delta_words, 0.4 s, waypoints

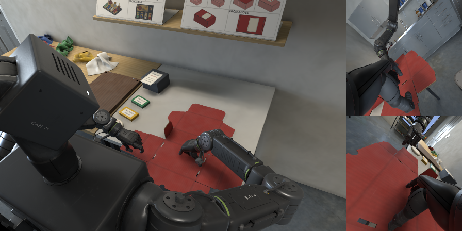R 5 807 586, 0 100 1, -79 0 61, 62, tips 12 -12 103, 12 90 104, 5 37 62, -8 34 56, -18 33 50. L -214 778 609, 30 94 -14, -85 33 41, 28, tips 13 -12 91, 13 -68 91, 5 -36 62, -8 -34 56, -18 -33 50. Base. Camera 817, -5 69 73, 100 8 0

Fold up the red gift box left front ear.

R down 12 near 1 cw 1 close 14t503517504i501493502m501500501r500500499l499500501 L right 15 down 29 near 30 tipnear 1 tipright 1t500500500i500500500m499500500r500500500l500500500 B499499500
